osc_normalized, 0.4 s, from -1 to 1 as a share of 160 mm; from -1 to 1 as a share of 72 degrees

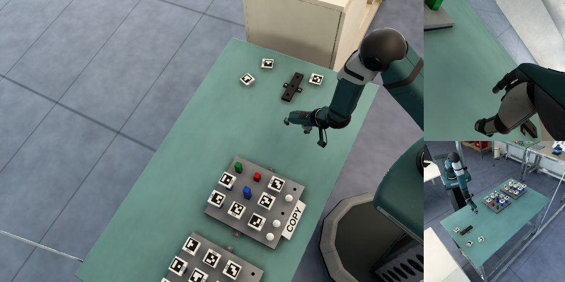R 507 76 59, 15 -9 -98, 95 29 12, 39, tips 15 9 124, 15 84 126, 6 43 74. Base. Camera 101 644 1322, 42 -22 -88, -68 -72 -15

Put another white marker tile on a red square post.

[0.277, -0.622, -0.076, -0.157, -0.037, 0.008, 0.19, 0.000, 0.000, 0.000, 0.000, 0.000, 0.000, 0.000, 0.000, 0.000, 0.000, 0.000, 0.000]
